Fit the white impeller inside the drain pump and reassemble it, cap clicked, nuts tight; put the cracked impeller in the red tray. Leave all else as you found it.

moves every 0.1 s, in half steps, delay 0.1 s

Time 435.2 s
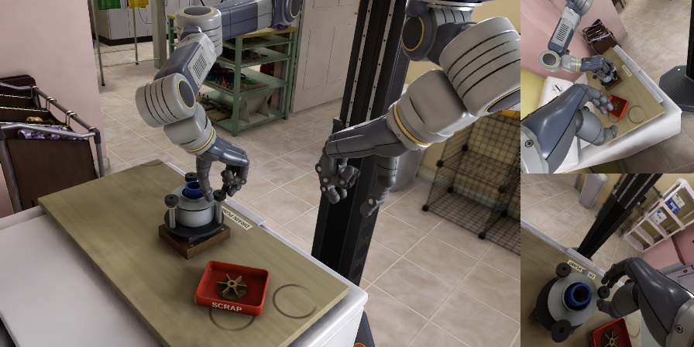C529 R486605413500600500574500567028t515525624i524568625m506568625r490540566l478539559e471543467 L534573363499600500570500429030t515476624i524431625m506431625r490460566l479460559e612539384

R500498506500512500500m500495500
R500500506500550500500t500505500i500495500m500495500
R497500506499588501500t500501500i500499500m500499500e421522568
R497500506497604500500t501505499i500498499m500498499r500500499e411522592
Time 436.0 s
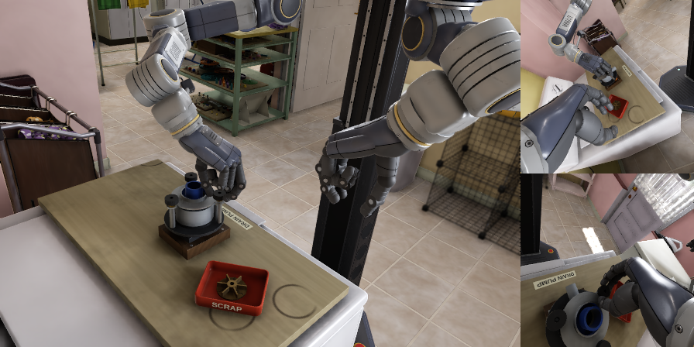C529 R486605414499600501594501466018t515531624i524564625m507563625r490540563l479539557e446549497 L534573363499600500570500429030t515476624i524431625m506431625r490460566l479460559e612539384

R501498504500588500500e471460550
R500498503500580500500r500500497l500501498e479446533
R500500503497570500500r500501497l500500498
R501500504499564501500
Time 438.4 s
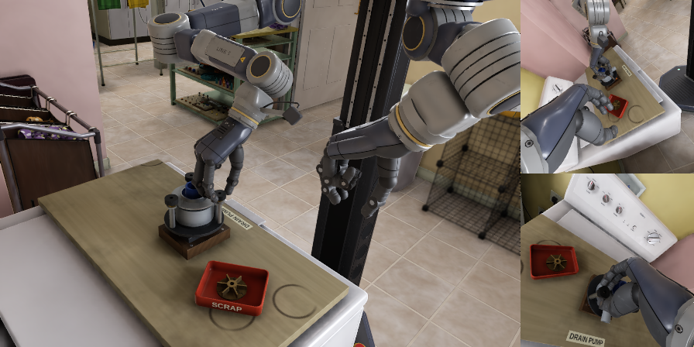C529 R487605413500600500434500425022t515527624i524565625m506565625r491542556l478542551e448549493 L535573363499600500570500429030t515476624i524431625m506431625r490460566l479460559e612539384

R500496506500396500500m500502500e459460569
R499496504499412499500i500501500m500502500r500498503l500499504e472458551
R500496503499426499500i500501500m500502500r499499506l500499503
R500496503499430499500l501498505
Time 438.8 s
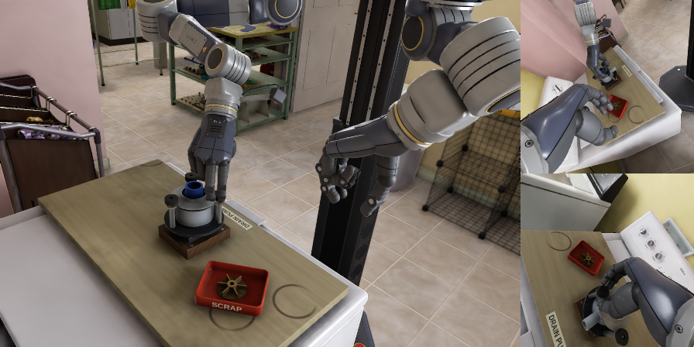C529 R486604414500600501500501400026t515526624i524567625m506567625r491541558l478541553e441541505 L534573363499600500570500429030t515476624i524431625m506431625r490460566l479460559e612539384

R499498501500430500500i500501500r500500503l500500503
R499498501500432500500r500500502l500500503
R500498503500432500500r500500502l500500502
R501498504499424499500r500500502e514532474
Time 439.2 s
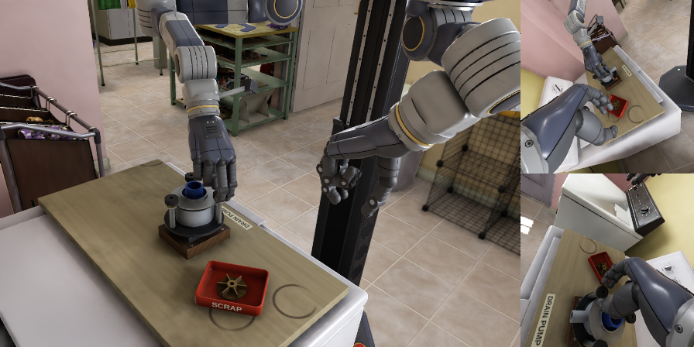C529 R486604414500600501550501413027t515526624i524568625m506568625r490540563l478540557e441545506 L535573363499600500570500429030t515476624i524431625m506431625r490460566l479460559e612539384

R501500504499418499500r500500502l500500501
R501500501500410500500r500500502e531520438
R503502503500400500500l501500501
R501502501500394500500e556492401
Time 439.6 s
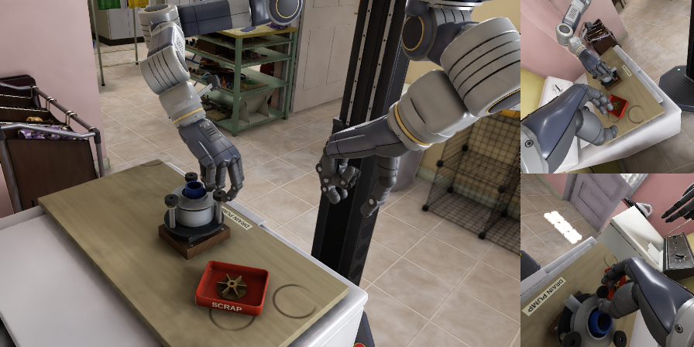C529 R486604414500600500592500461028t515526624i524568625m506568625r490540565l478540558e448549493 L534573363499600500570500429030t515476624i524431625m506431625r490460566l479460559e612538384

R500504503500390500500
R500500503499390501500l500499501
R501502504499390501500e599474401
R500500506501412501500
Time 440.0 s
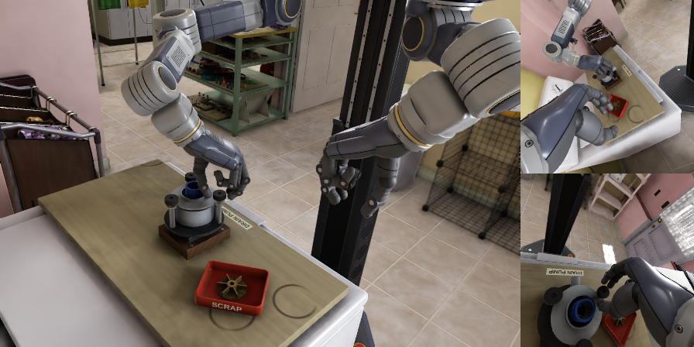C529 R487605413501600500591499542028t515526624i524568625m506568625r490540566l479539559e465545472 L535573363499600500570500429030t515476624i524431625m506431625r490460566l479460559e612538384

R499496504500456503500
R497498506500488503500
hold
hold
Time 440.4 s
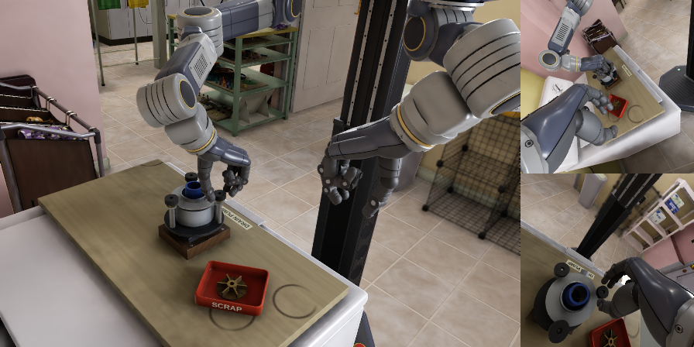C529 R487605413500600501574499567028t515526624i524568625m506568625r490540566l479539560e471543467 L535573363499600500570500429030t515476624i524431625m506431625r490460566l479460559e612538384

hold
R503500503499502501500t500503500i500497500m500497500
R503500503499512501500t500505500i500496500m500495500
R500500506500548500500i500496500m500495500
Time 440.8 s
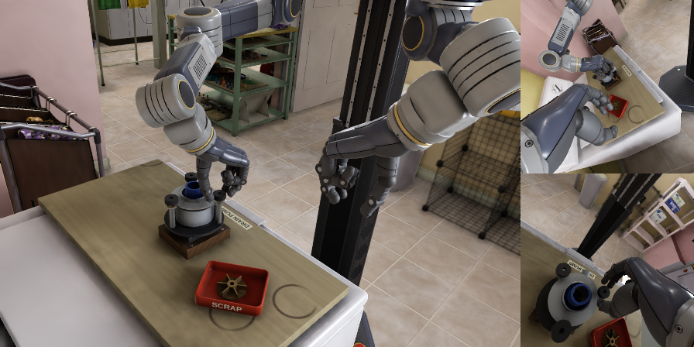C529 R487605413500600500575500566024t515527624i524567625m506566625r490540566l479539560e470544468 L535573363499600500570500429030t515476624i524431625m506431625r490460566l479460559e612538384

R497498506500588500500t500499500i500495500m500495500e422518567
R496498507499606499500t501501500i500499500m500499500
R499498507499610499500t502506499i499498499m500499499r500500499l500500499e418520602
R499498504499610499500t501510498i499497499m500496498r500500497l501500497
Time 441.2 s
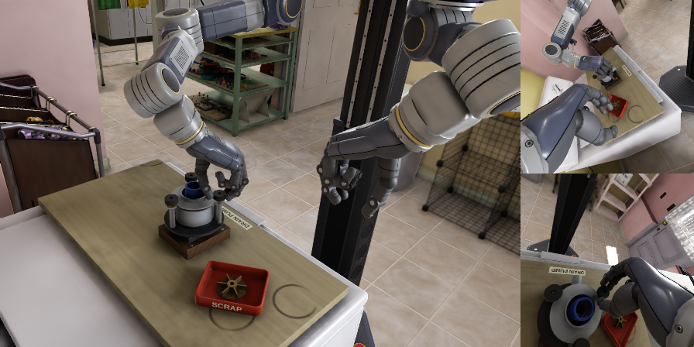C529 R486605414500600500600500507021t515528624i524564626m506564626r490540566l479539560e452548486 L534573363499600500570500429030t515476624i524431625m506431625r490460566l479460559e612539384

R500498503499608499500t501510498i499496499e447504594
R501498501499598499500i500495499m500493498r500500497l501501497e459484575
R500498503499588501500r500500497e469460554
R500498503499580501500t501508498m500495498r500500497l500500498
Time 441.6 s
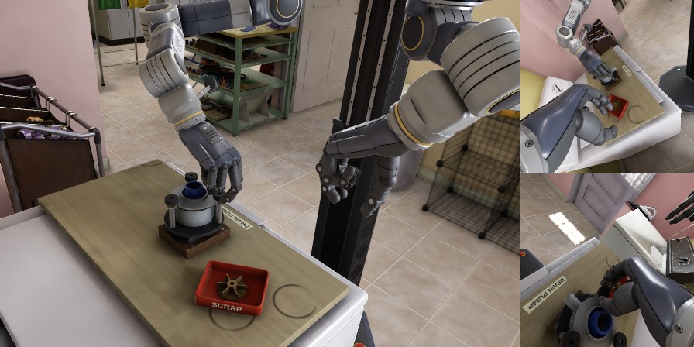C529 R486605414500600501576501435018t515530624i524563625m506563626r490540562l479540556e442544503 L535573363499600500570500429030t515476624i524431625m506431625r490460566l479460559e612539384

R500498503499570499500t501509498m500494498r500500497l500500498e489444514
R500498503499564499500t501509497l500500498
R500500503499560499500t501508498i499497499m500495498r500501497l500501498e500474497 Le496500499
R501500504501564499500t501506498l500501498e501524499
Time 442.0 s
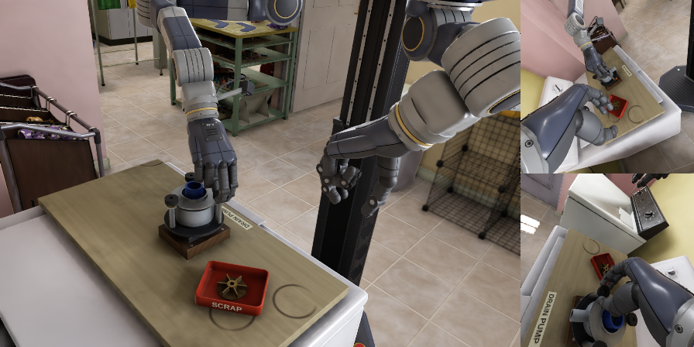C529 R486605414499600500534500406018t515530624i524563625m506564626r490540559l479540553e441534505 L535573363499600500570500429030t515476624i524431625m506431625r490460566l479460559e612539384

R501498504501570499500e506566497
R500498503500574500500t501507498r499502499l500501499e513568484
R499498501499584501500t501509498
R499498501499596501500i499496499m500494498e534528435
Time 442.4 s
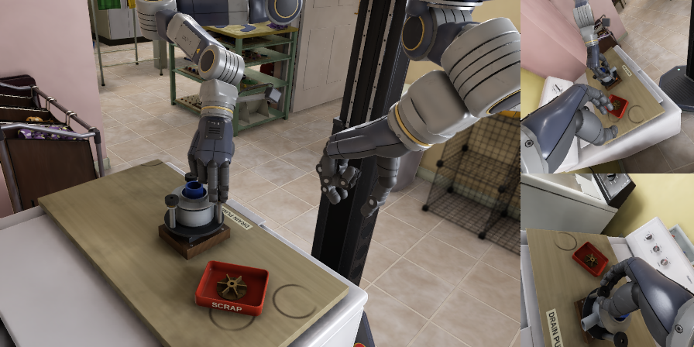C529 R487605414501600501481501402018t515530624i524563625m506563626r490542557l478541552e444546501 L534573363499600500570500429030t515476624i524431625m506431625r490460566l479460559e612539384

R499498501499604501500m500495498r500501499
R499498501500608500500t501510498m499494498e558520413
R499498504500580500500
R499498504501536501500
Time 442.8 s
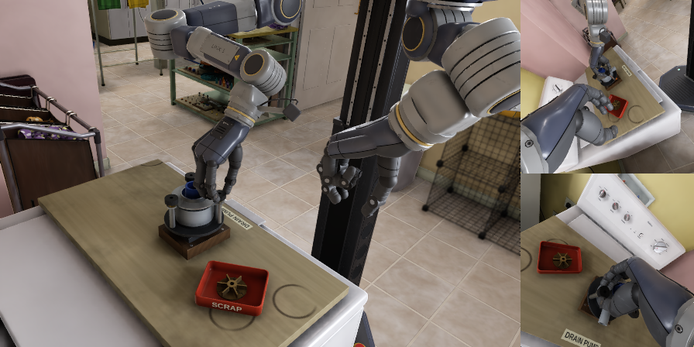C529 R487605414500600500418500442018t514530624i524563625m506563626r490543556l478542551e454551485 L535573363499600500570500429030t515476624i524431625m506431625r490460566l479460559e612538384

Rt502508498i499497499m500495498
Rt502507498i500498499m500496498
Rt501507498
Rt500503499i500499499m500499499
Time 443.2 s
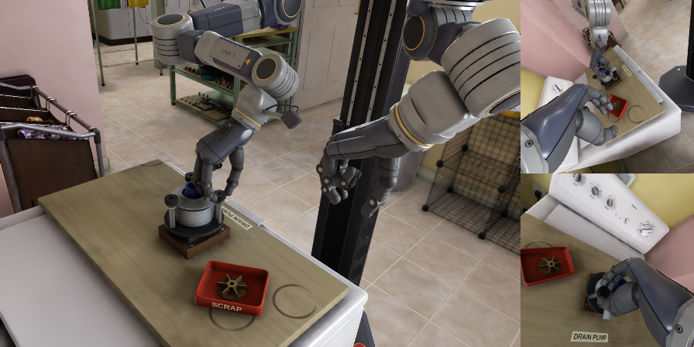C529 R486605414500600500414500449019t515529625i524563625m506563625r490543556l478542551e455551484 L534573363499600500570500429030t515476624i524431625m506431625r490460566l479460559e612539384

R500498503500498500500t499500500i499500500m500501500
R500496503500468500500t499499500i499501500m500502500
R500496503499424499500t500498500i500503500m500503500e454484561
R499496504499398499500t500497500i500504500m500504500
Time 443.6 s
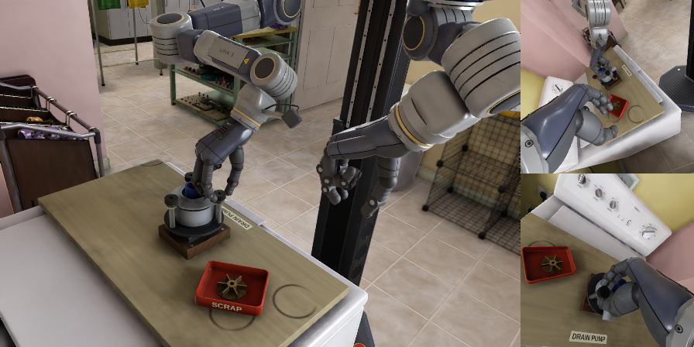C529 R487605413500600501424501435022t515528625i523564625m506565625r490543556l478542551e450549490 L535573363499600500570500429030t515476624i524431625m506431625r490460566l479460559e612539384

R499496507500392500500t500497500i500503500e449474585
R501496504500400500500m500502500r500499501l500499501e463456562
R503494503499416499500t500499500r500500503l500499504
R503496500499426499500r500498506l500499503e486472528
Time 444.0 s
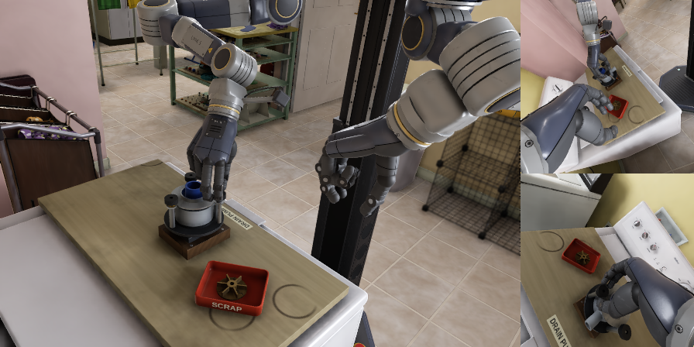C529 R486604414499600501490501400028t515525625i523568625m506568625r490543557l478541552e442542504 L534573363499600500570500429030t515476624i524431625m506431625r490460566l479460559e612539384

R501498501499430499500t500501500r500499503l501498503
R499496501499434499500r500497504l501498503
R497496503499434499500r500499505l501499503
R500498503500430500500
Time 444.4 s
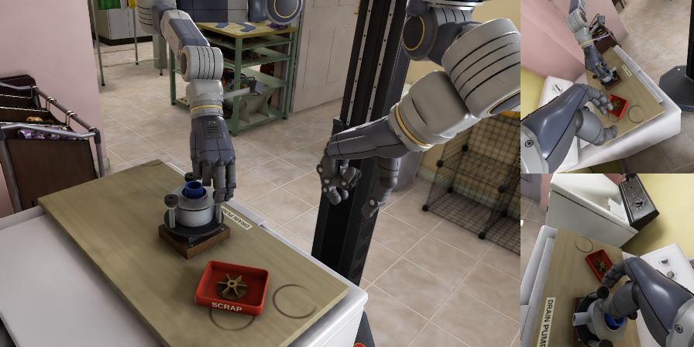C529 R486604414500600501541501409028t515525625i523568625m506569625r490540563l479539557e441542506 L535573363499600500570500429030t515476624i524431625m506431625r490460566l479460559e612539384

R503498503500424500500r500500502l500500502e515530470
R503500503499418499500r500500501
R503500503499408499500e531518438
R503502503500398500500
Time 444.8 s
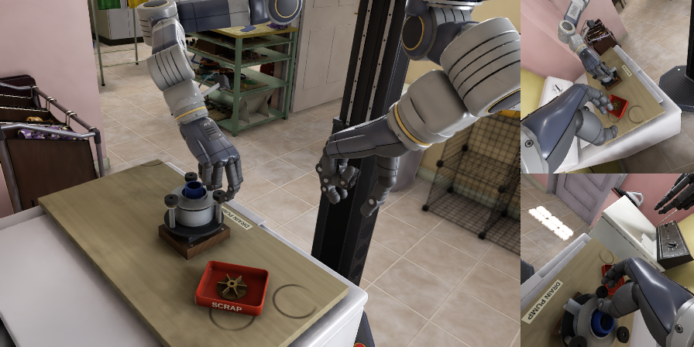C529 R486604414500600501585500448028t515525625i523568625m506569625r490540566l478538559e446548497 L534573363499600500570500429030t515476624i524431625m506431625r490460566l479460559e612539384

R501502501499392501500e559492401
R500504503499390501500
R500502503499390501500
R501502504501392501500e604474398
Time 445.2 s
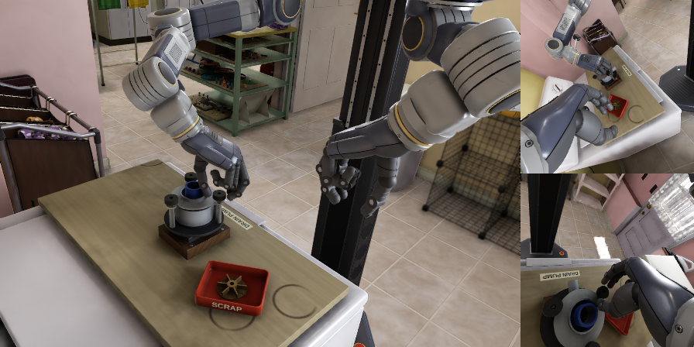C529 R486605413501600500596500526028t515525625i523568625m506569625r490540566l478538559e461546476 L534573363499600500570500429030t515476624i524431625m506431625r490460566l479460559e612539384

R500498506501420501500
R499496504500464503500
hold
hold
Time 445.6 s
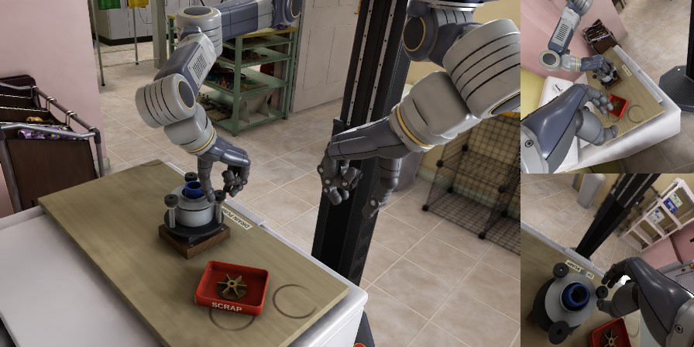C529 R487605413501600500574499567028t515525625i523568625m506569625r490540566l478538559e471543467 L535573363499600500570500429030t515476624i524431625m506431625r490460566l479460559e612539384

hold
hold
R503498503500502500500t500506500i500497501m500495500
R501498504500510500500
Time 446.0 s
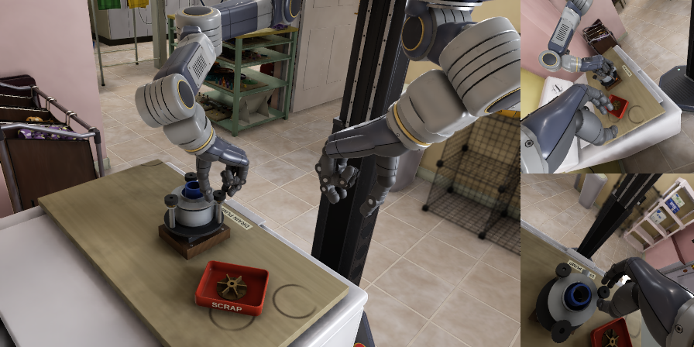C529 R486605414500600501574500567027t515526625i523568625m506568625r490540566l478538559e471543467 L534573363499600500570500429030t515476624i524431625m506431625r490460566l479460559e612539384

R500500506499548501500t500506500i500496500m500495500
R499500507499588501500t500502499i500498499m500499499e418518571
R499500507499606499500t501506498i500497499m500499499r500500499l501501500
R499498507499610499500t502510497i500495499m500497499r500500497l501501498e420522601
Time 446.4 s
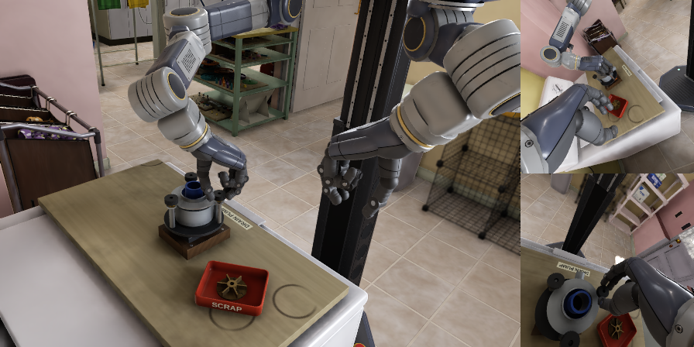C529 R486605413499600500596501528020t514529625i524565625m506563625r490540566l478539559e456547481 L535573363499600500570500429030t515476624i524431625m506431625r490460566l479460559e612539384

R500498506499612499500t503511497m500496499
R503498506499610499500t503509498r500500497l501500497e445502595
R503496503499598499500i499494498r500500497e461484574
R503498503499586499500r500500497l500500498e472464551
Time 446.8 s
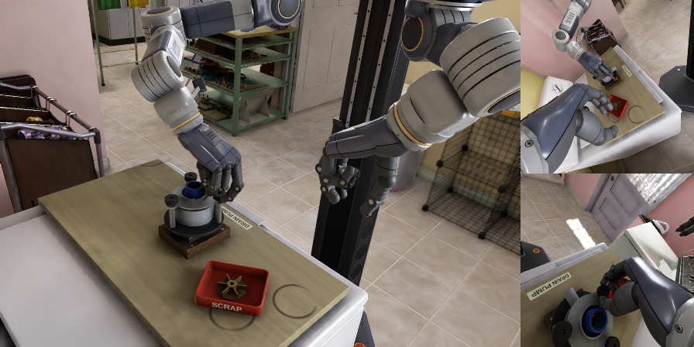C529 R486605414499600501586501448018t514531624i524564626m506563625r490540563l479539556e444547501 L534573363499600500570500429030t515476624i524431625m506431625r490460566l479460559e612539384

R503498503499580499500t503510498r500500497l500500498
R503498503499570499500e487438516
R503498503499562499500r500501497l500501498
R503498503500560500500e500472497 Le496500499
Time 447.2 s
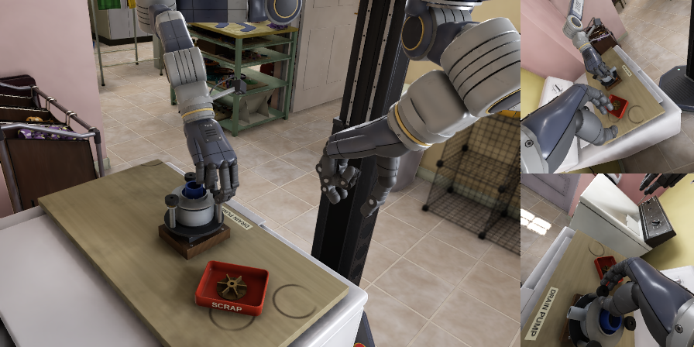C529 R486605414500600500544500410017t514531624i524564625m506562625r490540560l479539554e441534505 L534573363499600500570500429030t515476624i524431625m506431625r490460566l479460559e612539384

R504498504500564500500e501524499 Le496498499
R503498503499570499500t504510497r500501498l500501498e506566497
R501498501499574499500e514566480
R501498501500584500500
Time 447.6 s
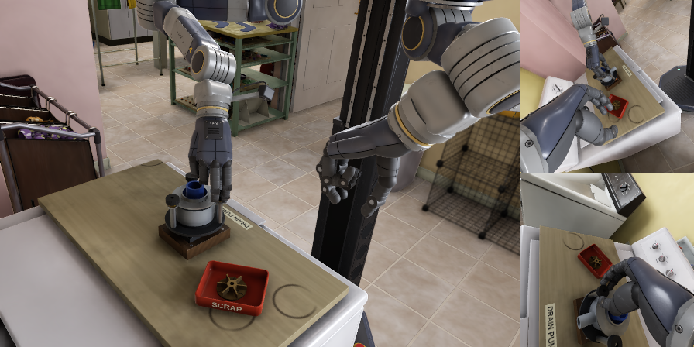C529 R486605414500600500496500400017t514531624i524564625m506562625r490541557l478541552e442543504 L534573363499600500570500429030t515476624i524431625m506431625r490460566l479460559e612539384

R500498500500598500500r499502499l500501500
R500498500500606500500e548526418
R500498500501608501500
R500496500500582503500
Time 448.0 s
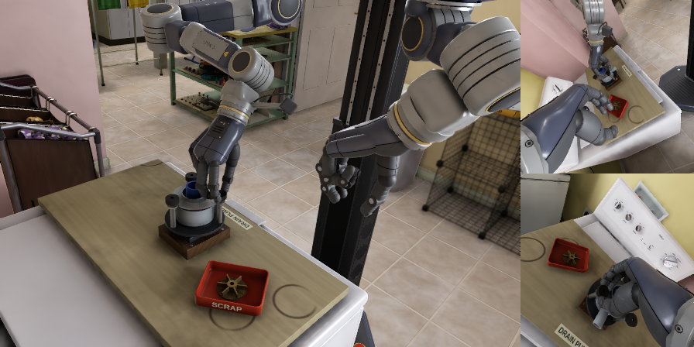C529 R486605414501600500430500428018t515530624i524564625m506562625r490543556l478542551e451549488 L535573363499600500570500429030t515476624i524431625m506431625r490460566l479460559e612539384

R501498501501538501500
hold
R499496504500502500500
hold
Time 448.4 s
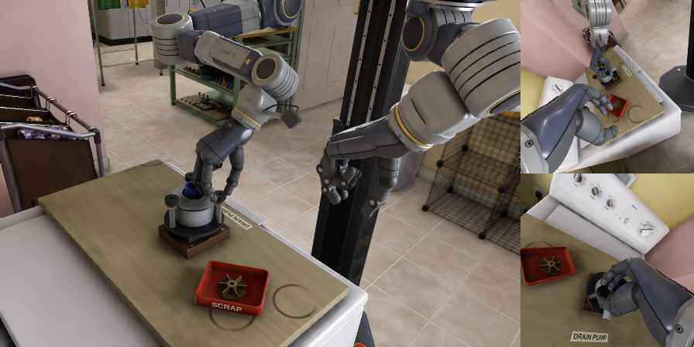C529 R486605414500600500414500449018t514530624i524564625m506562625r490543556l478542551e454551484 L534573363499600500570500429030t515476624i524431625m506431625r490460566l479460559e612539384

R499498501
Rt502505499i499498499m500499499e500492497
R499498501500498500500t499500500i500501500m500501500
R499496501501468499500t500498500i500502500m500502500
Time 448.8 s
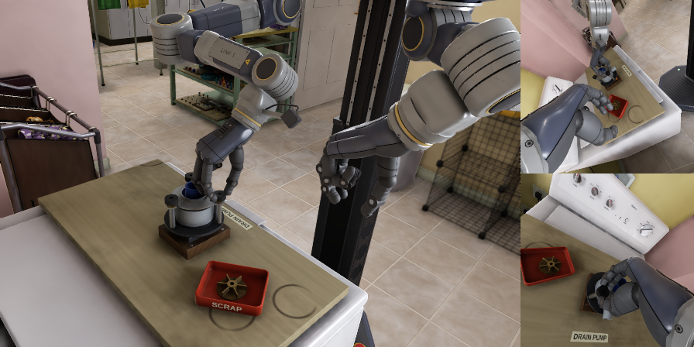C529 R486605414500600499414499449019t514530624i524564625m506563625r490543556l478542551e454550484 L535573363499600500570500429030t515476624i524431625m506431625r490460566l479460559e612539384

R499496501503426500500t501498500i500503500m500503500e456486558
R499496504501400501500t501497500i500503500m500503500e448478578
R499496507500394500500e452474582
R499496507501404499500m500502500r500499501l500499501e463462565
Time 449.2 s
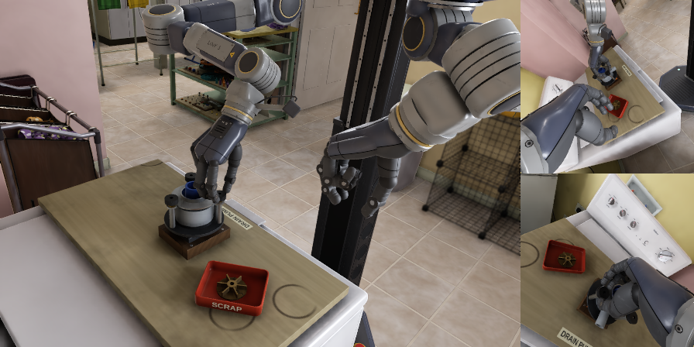C529 R486604414500600500456500410026t514526625i524567625m506566625r490543556l478542551e444545499 L535573363499600500570500429030t515476624i524431625m506431625r490460566l479460559e612539384

R500498506501418499500r500499502l500500503e478462543
R500498503499426499500t501500500r500498506l500499504
R499498501499430499500m500501500r500499504l501498506
R499498501500434500500r501497504l501498504
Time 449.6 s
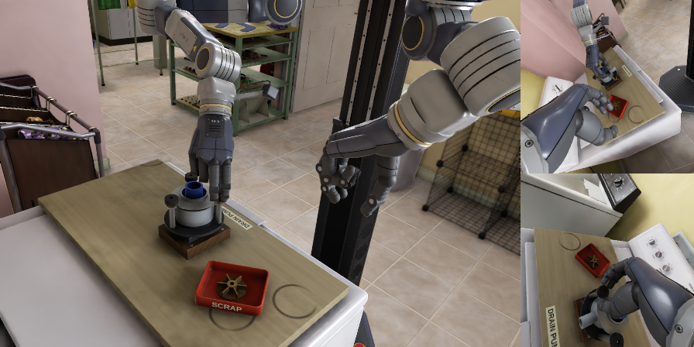C529 R487604414500600500517501401027t515525625i524568625m506567625r490541560l478541555e441539506 L535573363499600500570500429030t515476624i524431625m506431625r490460566l479460559e612539384

R499496501500434500500r500498503l500500502
R500498503500432500500r500499503l500500502e507530490
R500498503499426499500e514530472
R501498501499422499500
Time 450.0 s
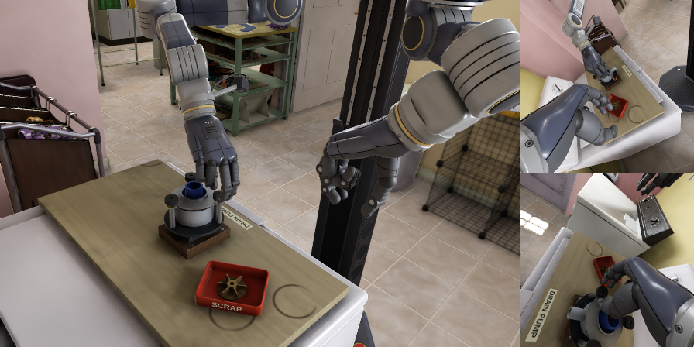C529 R486604414499600501563501422027t515526625i524568625m506568625r490539564l478540559e442545504 L534573363499600500570500429030t515476624i524431625m506431625r490460566l479460559e612539384

R503500503500414500500r500501501l501499501e529524442
R501504504500402500500r500501501
R500504503500392500500r500501501e558496399
R503502503500390500500
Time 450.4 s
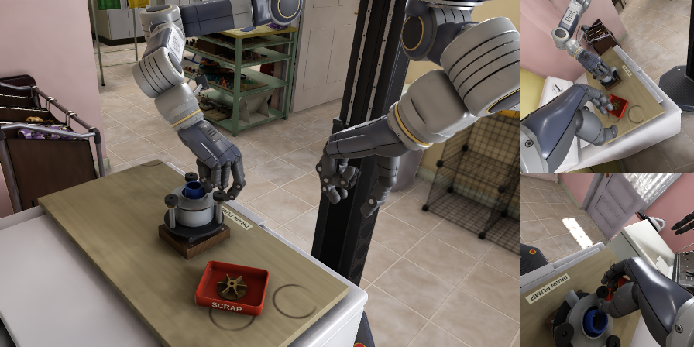C529 R486604414500600500598500481028t515525625i524568625m506568625r490540566l479539560e451548488 L534573363499600500570500429030t515476624i524431625m506431625r490460566l479460559e612539384

R501500501499390501500
R501502504500390503500e600476399
R500500506501412501500
R499498504501456501500
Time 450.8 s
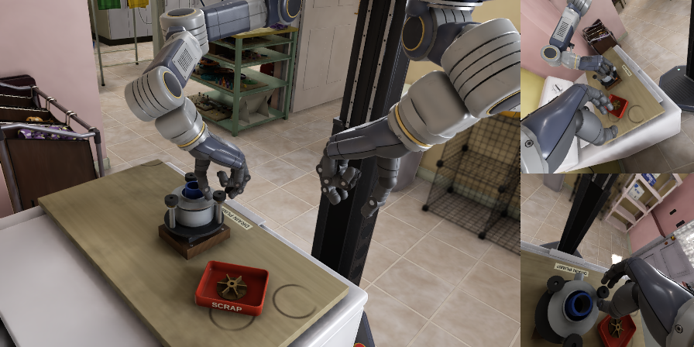C529 R487605413501600500581499558028t515525625i524568625m506568625r490540566l479539560e469544468 L535573363499600500570500429030t515476624i524431625m506431625r490460566l479460559e612539384

R497498506
hold
R497498506499500501500
hold
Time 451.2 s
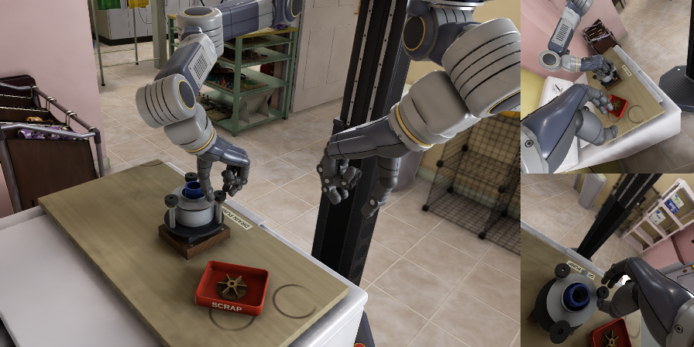C529 R486605414500600501574499567028t515525625i524568625m506568625r490540566l479539560e471543467 L534573363499600500570500429030t515476624i524431625m506431625r490460566l479460559e612539384

hold
R503500503500502500500t500506500i500496500m501496500
R501500504500512500500
R499500504499548501500t500505500i500496500m500496500
